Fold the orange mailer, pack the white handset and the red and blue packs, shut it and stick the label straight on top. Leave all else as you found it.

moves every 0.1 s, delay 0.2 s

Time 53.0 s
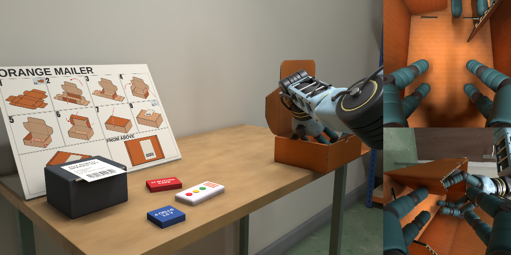C511 R610552495432531433478405478048t518468631i519532631m481531631r481468631e714532496 L589562485541582539570500428047t519532631i519469630m481469631r481532631e575521388

R540501541501500499500r500500499
R535501544502500498500
R523503544504500496500 Lm500495501
R503503541504500495500
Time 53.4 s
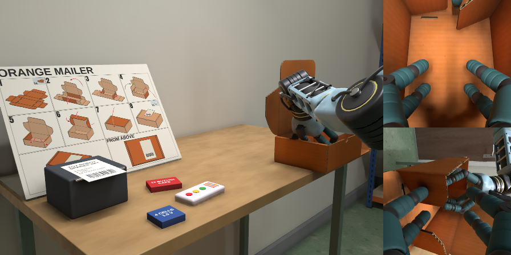C511 R616551501432531434478405478048t519468631i519532631m481531631r481468632e718530497 L589562485541582540570500428047t519532631i519469630m481469631r481532631e575521388

R483502536
R471501521502501498500
R467500502501503500500
R469500484501504500500 Lr500504502
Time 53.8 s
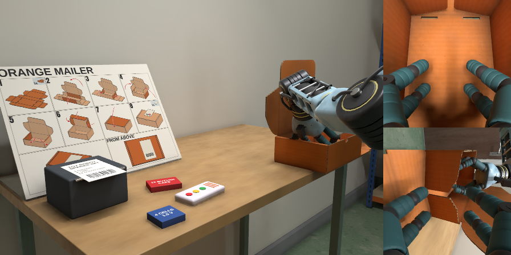C511 R620552515434537435474407475048t519468631i519532631m481531631r481468631e717528505 L589562485541582540570500428047t519532631i519469630m481468631r481532631e575521388

R471500474500505500500
R472499472
R473499472499502501500
R473499473499501502500 Lm500495501
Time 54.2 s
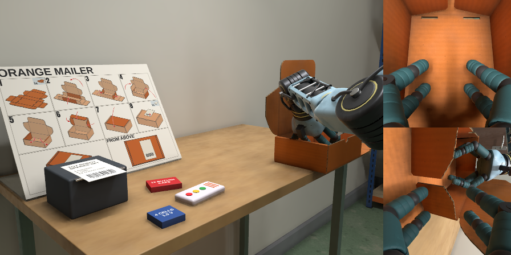C511 R609553513432537437473407475048t519468631i519532631m481531631r481468631e710530506 L589562485541582540570500428047t519532631i519469630m481469631r481532631e575521388

R474500473498501502500
R485500484499500502500 Lm500494501
R504500503500499501500
R523500522501498499500r500501501
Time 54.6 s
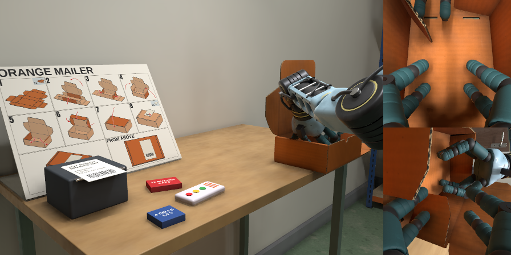C511 R600553504430535438473406477048t519468631i519532631m481531631r481467631e706533502 L589562485541582539570500428047t519532631i519469630m481468631r481532631e575521388

R532500531501497499500
R535500534501497499500 Lr500505501
R535501534501497499500
R529500528501497499500
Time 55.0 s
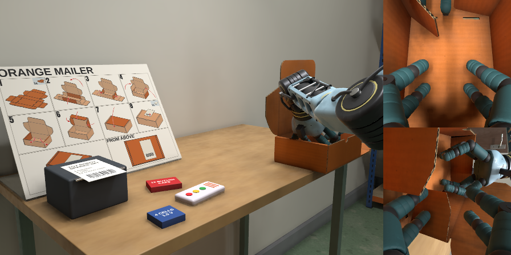C511 R603552506431536437474407476048t519468631i519532631m481531631r481468631e708531504 L589562485541582540570500428047t519532631i519469630m481468631r481531631e575521388

R518500517
hold
hold
hold
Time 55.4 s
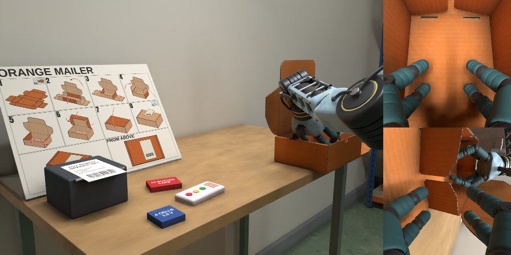C511 R614553517433537435474407474048t519468631i519532631m481531631r481468632e712529508 L589562485541582540570500428047t519532631i519469630m481468631r481532631e575521388

hold
hold
R499500500 Lm500493501
R498501500
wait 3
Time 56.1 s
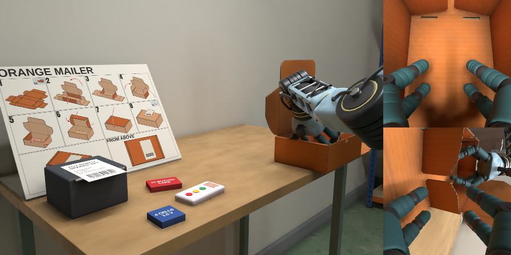C511 R615553518434537435474407474048t519468631i519532631m481531631r481468632e712528508 L589562485541582540570500428047t519532631i519469630m481468631r481532631e575521388

R522498499501503500500
R544496498501506501500 Lr500506500
R561494497502508502500
R566493497502509503500
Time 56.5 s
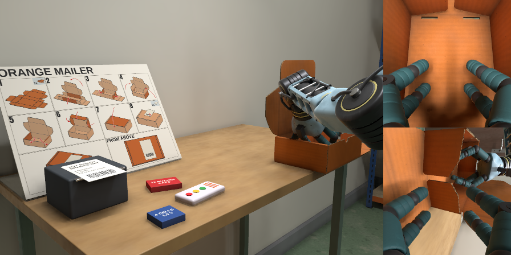C511 R616553518433537436474407474048t519468631i519532631m481531631r481468632e714528508 L588562485541582540570500428047t519532631i519469630m481469631r481532631e575521388

R566494497502508503500 Lm500492501r500505501
R565495497501508503500
R562498497501508504500
R557504497500507504500
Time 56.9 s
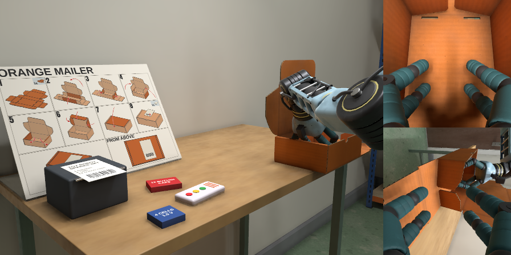C511 R640550517425537446473407474048t519468631i519532631m481531631r481468632e732523495 L589562485541582540570500428047t519532631i519469630m481469631r481532631e575521388

R542521499499505504500
R525539500496502505500 Lm500492500
R512554502495501505500
R506560502494500506500
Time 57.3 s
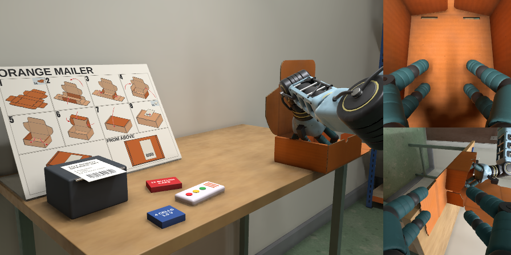C511 R657552517419534452475406475048t519468631i519532631m481531631r481468632e741517481 L589562485541582540570500428047t519532631i519469630m481468631r481531631e575521388

R503561502495500505500 Lr500506502
R500557500495500504500 Lm500495501
R490543497497500502500 Lr500506502
R479526493498500501500 Lm500497501
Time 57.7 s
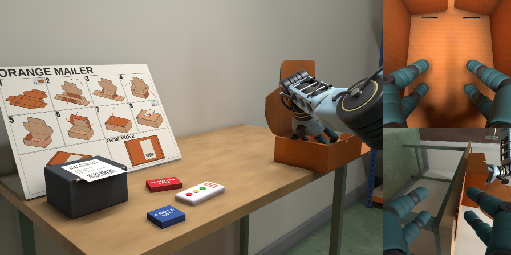C511 R660573518416523450484403483048t519468631i519532631m481531631r481468632e734523483 L589562485541582540570500428047t519532631i519469630m481465631r481532631e575521388

R470512489
R467501488 Lm500497501
R475484492502499497500 Lm500498501
R485467497503498496500
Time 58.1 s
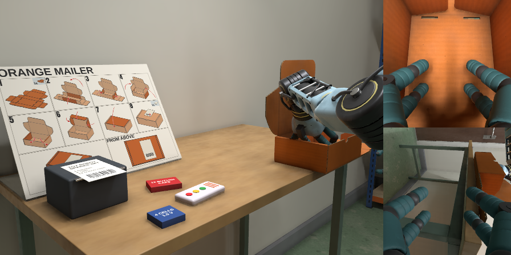C511 R653582515416519449486402486048t519468631i519532631m481531631r481468632e726528486 L588562485541582540570500428047t519532631i519469630m481466631r481532631e575521388

R492455498504496494500 Lm500498501
R492451495505493492500 Lm500499501
R488451491508488491500
R482454489511484491500
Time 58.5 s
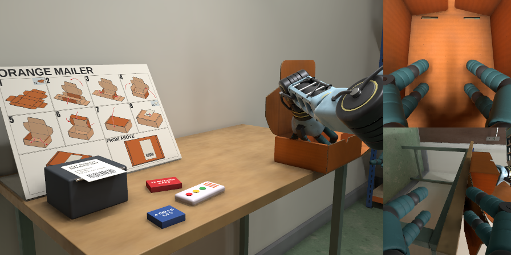C511 R648572514419526448481404482048t519468631i519532631m481531631r481468632e729527483 L588562485541582540570500428047t519532631i519469630m481466631r481532631e575521388

R473463493513483495500m500502501 Lm500500501
R465472498513484499500 Lm500501500
R461481501507491501500
R462486499499499499500
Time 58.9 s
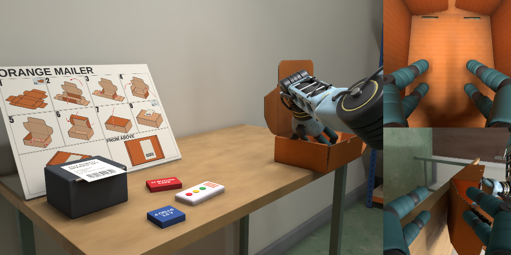C511 R642558511432541439477409465048t519468631i519532631m481530631r481468632e733523489 L588562485541582540570500428047t519532631i519469630m481466632r481532631e575521388

R469491492487509495500m500503500
R477495484478516491500m500503500 Lm500501500
R485498478472520489500 Lr500504501
R490499475469521488500m500501500
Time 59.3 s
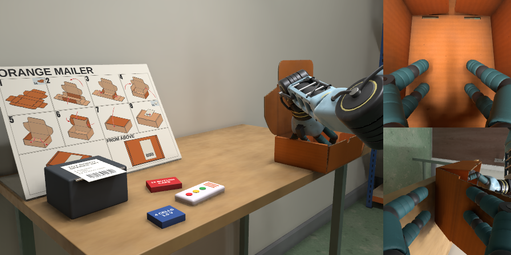C511 R630553510433540437474408469048t519468631i519532631m481531631r481468632e726526497 L588562485541582540570500428047t519532631i519469630m481467631r481533631e575521388

R492500474469521487500i500501500m500499500 Lm500502500
R491500475472520487500
R487498477484518485500i500502500 Lr500504501
R483496481497515482500 Lr500503501
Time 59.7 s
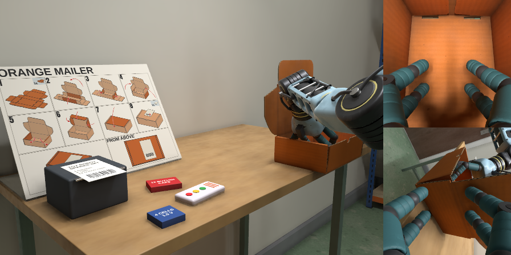C511 R626552502423529443458410511047t519468631i519531631m481533631r481468632e727528487 L588562485541582540570500428047t519532631i519469630m481467631r481533631e575521388

R482493484510511479500i500502500 Lm500503500
R483492487518507476500
R485493489523504473500r500500499
R486495491525501471500m500499500e471512534 Lm500504500
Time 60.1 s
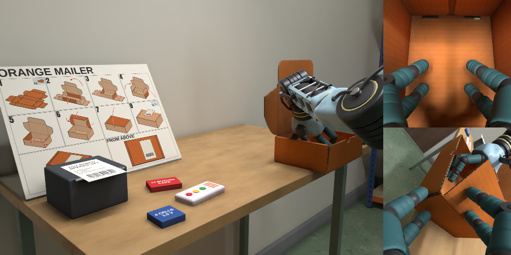C511 R621551496422544455443421522048t519468631i519532631m481532631r481468632e729527482 L588562485541582540570500428047t519532631i519469630m481466631r481533631e575521388

R488499494525499469500i500499500e453517537
R489503496523496467500i500499500m500498500e437518538 Lm500505500
R491509497522495465500t499500500m500498500e426515536
R492513497520495464500
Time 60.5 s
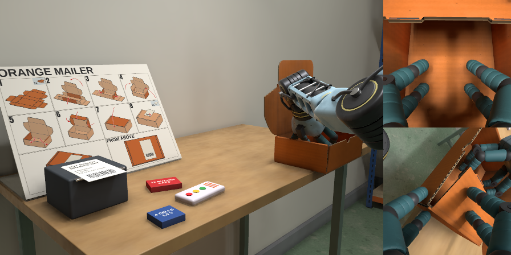C511 R617550493442577473420441504049t519468631i519532631m481533631r481468631e722529492 L588562485541582540570500428047t519532631i519469630m481466631r481533631e575521388

R493517498519496465500m500498501 Lm500505500r500502502
R494518498517497468500 Lm500506500
R496520500513497474500m500497500
R497519500508498481500t500501499m500497500e468496506 Lr500502501
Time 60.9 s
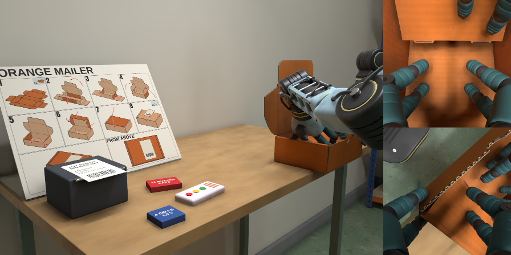C511 R615555492478597491403477490049t518467631i519532631m481533631r481468631e698534503 L588562485541582540570500428047t519532631i519469630m481467631r481533631e575521388

R499514501m500496500e484496506
R500508501501500495500
Rt500502500
hold
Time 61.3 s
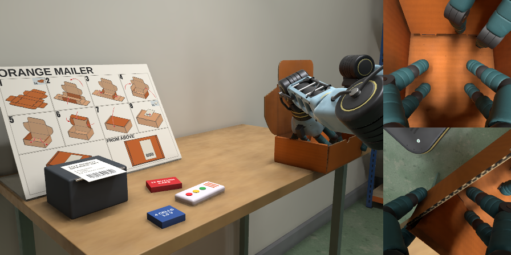C511 R614561492499600500401499487049t518467631i519532631m481532631r481468631e685533505 L588562485541582540570500428047t519532631i519469630m481469631r481533631e575521388

hold
R502501501t500500501i500495500m500498500r500505500 Lr500501500
R503501502m500499500e503498507 Lm500503499
R504502502i500495500e504496510
R505502501i500495500m500499500r500504500e504495512
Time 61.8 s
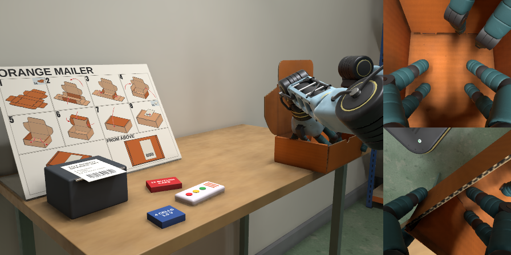C511 R614561492500600500401500487048t518468631i519531631m481531631r481469631e684533505 L588562485541582540570500428047t519532631i519469630m481469631r481533631e575521388

R505502501i500495500m500499500r500504501e505496511 Lm500503500r500500501
R505501501i500495500m500499500r500504501e504496510
R505501500i500495500m500499500r500505500e504496510
R505501501i500495500m500499500r500506500e504495510
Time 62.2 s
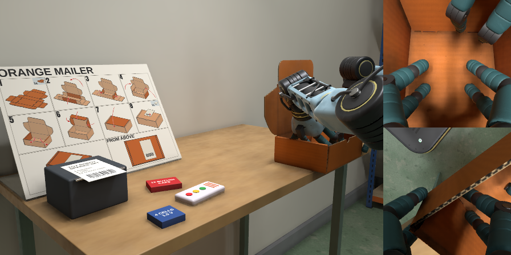C511 R615562492500600500401500487042t518467632i519526631m481533631r481474631e686531509 L588562485541582540570500428047t519532631i519469630m481469630r481533631e575521388

R505502500i500495500m500499500r500506500e504495510
R504502501i500495500m500500499r500506500e503496509 Lm500503501r500499502
R503501500i500495500r500506500e502497506
Ri500495500m500500499r500506500
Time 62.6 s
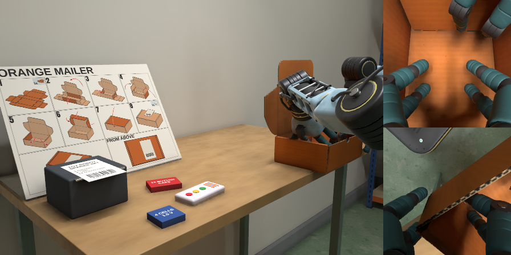C511 R617562493500600500401500487036t518468632i519520631m481536632r481479631e687530512 L588562485541582540570500428047t519532631i519469630m481468631r481533631e575521388

Ri500495500r500506500
Ri500495500m500499501r500506500 Lm500503500
Ri500495500m500499500r500501499
Rt500506499i500492497m500491500r500509496
